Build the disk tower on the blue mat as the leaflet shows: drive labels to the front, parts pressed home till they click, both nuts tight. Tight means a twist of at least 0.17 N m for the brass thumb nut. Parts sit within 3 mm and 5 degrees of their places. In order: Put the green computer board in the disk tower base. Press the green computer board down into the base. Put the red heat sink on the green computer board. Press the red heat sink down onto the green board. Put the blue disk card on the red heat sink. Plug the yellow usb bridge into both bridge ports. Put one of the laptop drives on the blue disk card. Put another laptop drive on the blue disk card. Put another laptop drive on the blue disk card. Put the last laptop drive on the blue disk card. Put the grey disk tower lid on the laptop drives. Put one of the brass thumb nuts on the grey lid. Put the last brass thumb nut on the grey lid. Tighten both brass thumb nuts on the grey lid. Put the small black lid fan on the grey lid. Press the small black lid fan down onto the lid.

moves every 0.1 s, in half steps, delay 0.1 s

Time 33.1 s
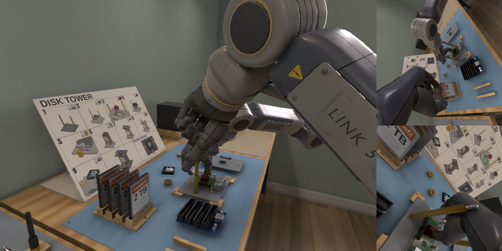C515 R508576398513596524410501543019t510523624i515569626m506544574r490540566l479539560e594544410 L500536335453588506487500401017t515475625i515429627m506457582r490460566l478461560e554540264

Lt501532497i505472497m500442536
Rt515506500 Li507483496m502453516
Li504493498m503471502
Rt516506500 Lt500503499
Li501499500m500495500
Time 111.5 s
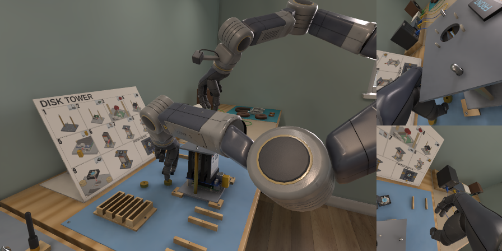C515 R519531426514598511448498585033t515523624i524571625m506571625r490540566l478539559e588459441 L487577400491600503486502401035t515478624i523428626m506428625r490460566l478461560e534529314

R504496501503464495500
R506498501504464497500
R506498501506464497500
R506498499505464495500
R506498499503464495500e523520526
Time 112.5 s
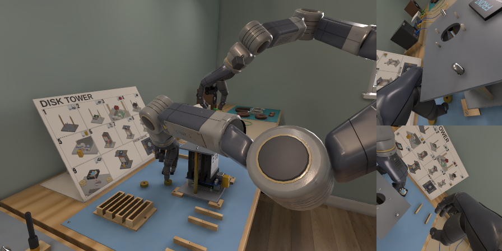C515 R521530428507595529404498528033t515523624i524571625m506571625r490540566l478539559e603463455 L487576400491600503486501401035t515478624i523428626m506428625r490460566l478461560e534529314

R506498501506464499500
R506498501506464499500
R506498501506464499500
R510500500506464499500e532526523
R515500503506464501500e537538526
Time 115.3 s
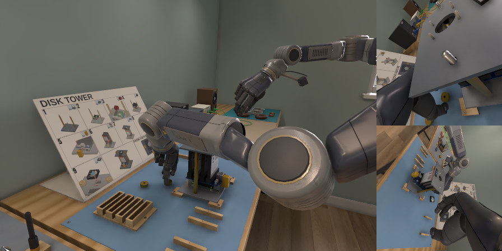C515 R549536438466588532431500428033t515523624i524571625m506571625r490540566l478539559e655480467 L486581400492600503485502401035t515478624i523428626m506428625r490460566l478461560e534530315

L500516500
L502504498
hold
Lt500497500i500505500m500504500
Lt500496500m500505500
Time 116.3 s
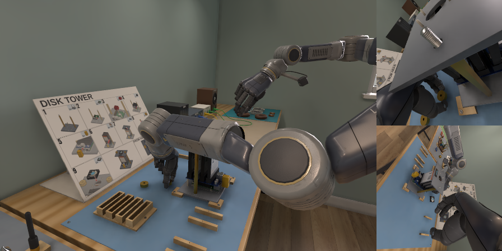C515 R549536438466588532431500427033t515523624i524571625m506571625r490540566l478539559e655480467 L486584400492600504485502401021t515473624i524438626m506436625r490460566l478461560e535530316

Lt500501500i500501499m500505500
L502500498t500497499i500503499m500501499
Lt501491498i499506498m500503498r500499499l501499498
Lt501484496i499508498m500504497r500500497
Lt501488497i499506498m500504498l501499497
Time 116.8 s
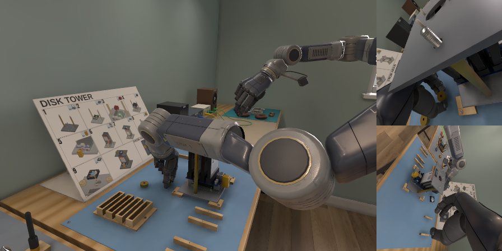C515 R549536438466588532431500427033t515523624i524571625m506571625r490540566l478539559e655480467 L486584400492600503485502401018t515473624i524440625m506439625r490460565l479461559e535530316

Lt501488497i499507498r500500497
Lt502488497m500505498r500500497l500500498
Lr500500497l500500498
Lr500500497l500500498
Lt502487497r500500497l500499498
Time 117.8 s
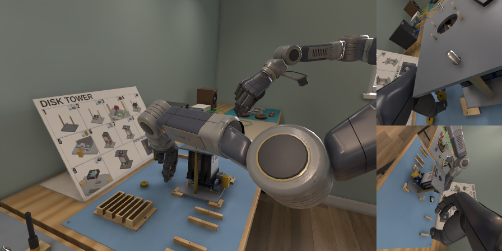C515 R549536438466588532431500427033t515523624i524571625m506571625r490540566l478539559e655480467 L486577400492600503485502401017t515472624i524440626m506439625r490459557l478459552e534529315

L511398506e480468500
L523398512500502498500t502485496r500499499
L540406519i498509498r500498499
L555414525500502500500i498509497
L572430526500504500500
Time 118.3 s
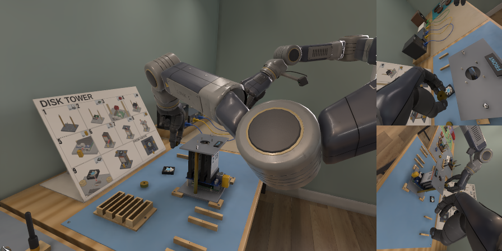C515 R549536438466588532431500427033t515523624i524571625m506571625r490540566l478539559e655480467 L492551404492600504483502401017t515471624i524440626m506439625r490457556l478458551e529521314

L582446526
L589472523
L590494516e509516503
L575510511500502498500
L550514505
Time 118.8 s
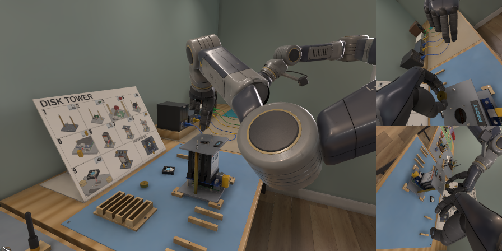C515 R549536438466588532431500427033t515523624i524571625m506571625r490540566l478539559e655480467 L516543410492600503481502402017t515471624i523440626m506439625r490457556l478458551e530523316

L526510499
hold
hold
L500498498
hold
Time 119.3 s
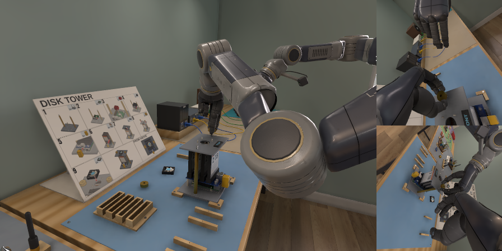C515 R549536438466588532431500427033t515523624i524571625m506571625r490540566l478539559e655480467 L519544411493600503481502402017t515471624i523440626m506439625r490457556l478458551e531525316

L500500500500500498500
L498502502497500494500
L500506500
L500508498
L501510496
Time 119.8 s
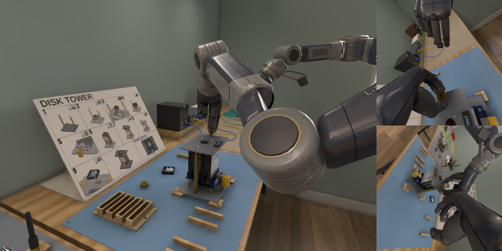C515 R549536438466588532431500427033t515523624i524571625m506571625r490540566l478539559e655480467 L519545411495600502481501402017t515471624i523440626m506439625r490457556l478458551e531524317

L501510496
L502506498
hold
Lt501484495i499509497
R500500498
Lt500488497i499507498m500504498
Lt500496499i499502499m500502499
Lt500501500i499499500m500499500
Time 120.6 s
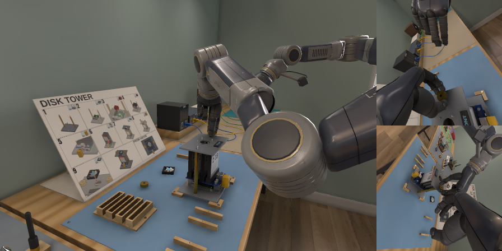C515 R549536438466588532431500427033t515523624i524571625m506571625r490540566l478539559e655480467 L519547411495600502481501402019t515473624i524439626m506439625r490457556l478458551e532526317

R502498498 Lt500502500i500498500m500498500
Lt500503500i500497500m500496500
Lt500504500i500496500m500495500
Lt500504500i500492500m500494500r500502503l501502502
Lt500501500i500494500m500495500r500501503l500501503
Lr500502506l500502506
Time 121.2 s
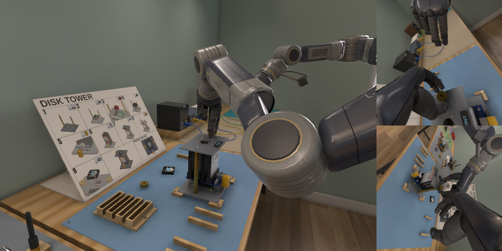C515 R549536438466588532431500427033t515523624i524571625m506571625r490540566l478539559e655480467 L519547411495600502481501402030t515477624i524432626m506432625r490458557l478459552e532526317

Lr500501504l500501504
L499496496t500501500i500498500m500497501l500500502
L495480497500498500500r500500502l501500502
L488464500500494500500r500500502
L462466503500484502500r500500502
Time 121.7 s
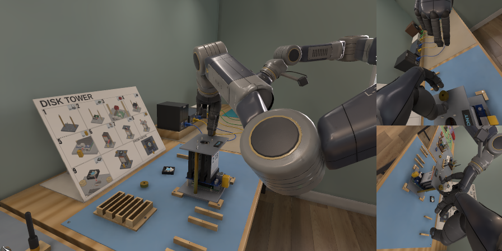C515 R549536438466588532431500427033t515523624i524571625m506571625r490540566l478539559e655480467 L518544411495600502482501402034t515478624i524429626m506428626r490459563l478460557e531525317

L434480504500474502500r500500502l500500502
L419506502502468502500
L418534496502466502500
L421550488500466502500r500501501e501504492
L426556483500466502500
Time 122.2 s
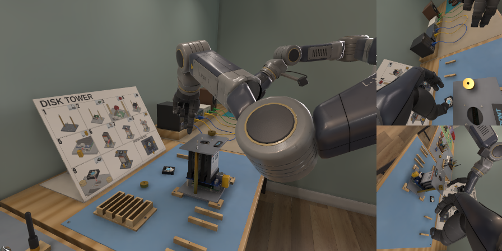C515 R549536438466588532431500427033t515523624i524571625m506571625r490540566l478539559e655480467 L497547412494600500511501401034t515478624i524429626m506428626r490459566l478461560e530521318

L430562474501466504500
L435564467501466504500
L438564462500466502500
L442566460500466502500
L444564459500468502500
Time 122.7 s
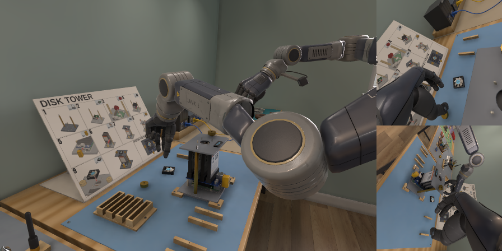C515 R549536438466588532431500427033t515523624i524571625m506571625r490540566l478539559e655480467 L479565403493600498543501410034t515478624i524429626m506428626r490460566l478461560e532527314

L449558462500470502500
L460544471500476502500
L472530479500482502500
L486514488
hold
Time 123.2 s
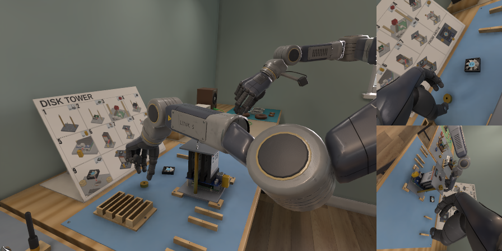C515 R549536438466588532431500427033t515523624i524571625m506571625r490540566l478539559e655480467 L469576397492600497559502419034t515478624i524429626m506428626r490460566l478461560e533529314

L502498498
hold
L502502498
L501514496498500500500
L499528496
L499534496
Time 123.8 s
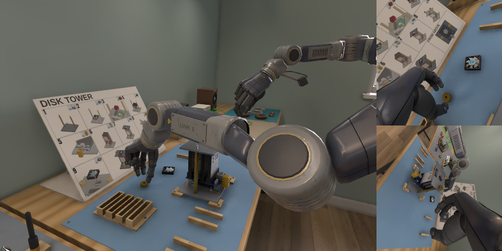C515 R549536438466588532431500427033t515523624i524571625m506571625r490540566l478539559e655480467 L469579396492600496559501419034t515478624i524429626m506428626r490460566l478461560e534529314

L499530496
L502516498
L502504498
hold
Lt500496500i500505500m500505500
Lt500495500m500506500
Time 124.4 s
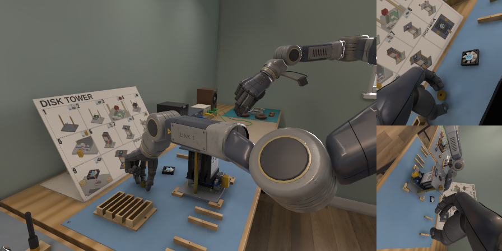C515 R549536438466588532431500427033t515523624i524571625m506571625r490540566l478539559e655480467 L468584396492600496559501419034t515478624i523429626m506428626r490460566l478461560e535530315

Li500506499m500506499
Lt500496500i500507499m500506499
Lt500496500i500505500m500505500
Lt500496500i500504500m500504500
Lt500501500i500504500m500505500
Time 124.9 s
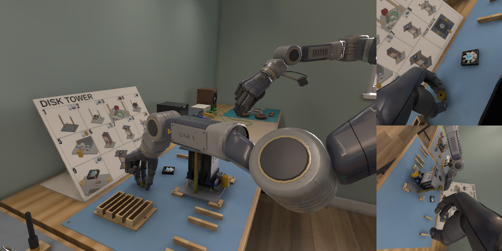C515 R549536438466588532431500427033t515523624i524571625m506571625r490540566l478539559e655480467 L468584396492600496559501419021t515472624i524436625m506437625r490460566l478461560e535530315

Lt500497499i500501499m500501499
Lt501491498i499503499m500503498r500499498l501500498
Lt502484495i499505498m500505497r500500497
Lt502483495i499507498m500506497r500500497l501500497
Lm500507498r500500497
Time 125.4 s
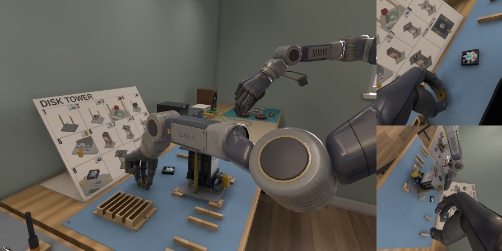C515 R549536438466588532431500427033t515523624i524571625m506571625r490540566l478539559e655480467 L468584396492600496559501419017t515471624i524438625m506438625r490460564l479460558e535530315

Lt501486496m500507497r500500497l500500498
Lr500500497l500500498
Lr500500497l500500498
L502494500
L508478499r500499497l500499498e492494491
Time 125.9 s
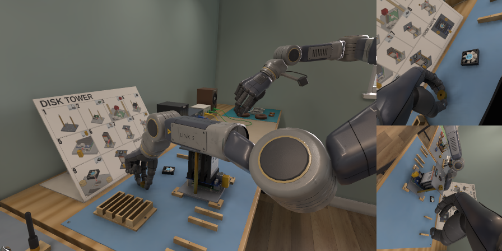C515 R549536438466588532431500427033t515523624i524571625m506571625r490540566l478539559e655480467 L468584396492600496559501419017t515470624i524438625m506439625r490460560l479460555e535530315

L513456496
L527436491500502500500
L539422491500504500500t500486496r499499499l500499498
L547414490500504500500
L549410489500504500500
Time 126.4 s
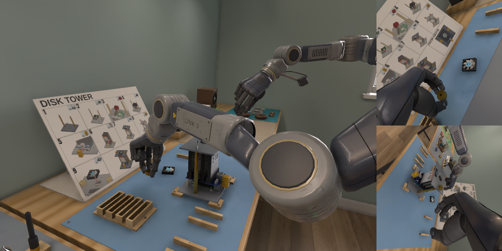C515 R549536438466588532431500427033t515523624i524571625m506571625r490540566l478539559e655480467 L474571395492600496558502419017t515470624i524438625m506439625r490459557l478459552e533530310

L549410489500504500500r500499499
L551412489500506498500e485480486
L562422481500514498500
L572438473498520498500
L580460468498526498500
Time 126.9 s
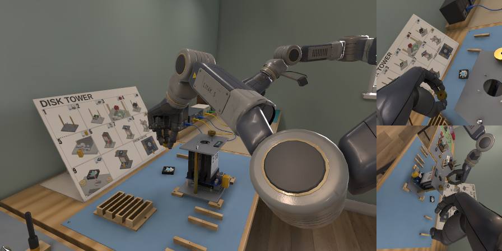C515 R549536438466588532431500427033t515523624i524571625m506571625r490540566l478539559e655480467 L488548392491600497553502415017t515470624i524438625m506439625r490458556l478459551e531528304

L581478467500530498500
L566498472500524498500
L545510482500514498500
L525508491500508498500
L509502496
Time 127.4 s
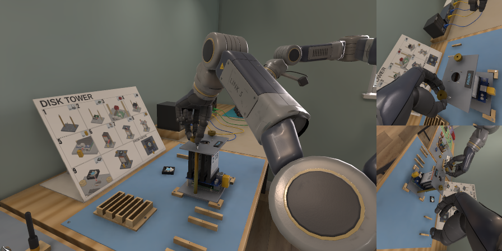C515 R549536438466588532431500427033t515523624i524571625m506571625r490540566l478539559e655480467 L506544385491600498534501406017t515470624i524438625m506439625r490458556l478459551e535534297

hold
hold
L500500498501500496500
L497502496503500493500e499498494
L497506496503500495500e503502493
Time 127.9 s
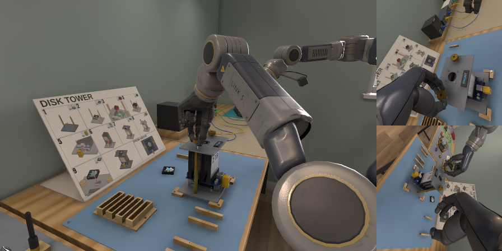C515 R549536438466588532431500427033t515523624i524571625m506571625r490540566l478539559e655480467 L507544385494600499533501405017t515470624i524438625m506439625r490458556l478459551e535534297

L500510498e505504495
L502512498
L502510498
L502506498
hold
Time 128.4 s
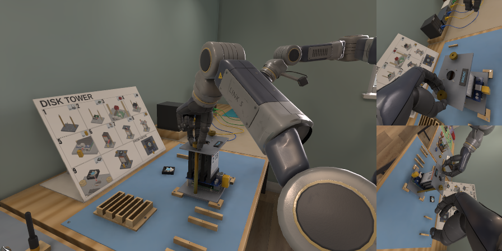C515 R549536438466588532431500427033t515523624i524571625m506571625r490540566l478539559e655479467 L506547385495600500533502406017t515470624i524438625m506439625r490458556l478459551e536535296

hold
R485498484497500494500
R468496467490500488500
R451494452485500482500
R439494442480502479500e391496501
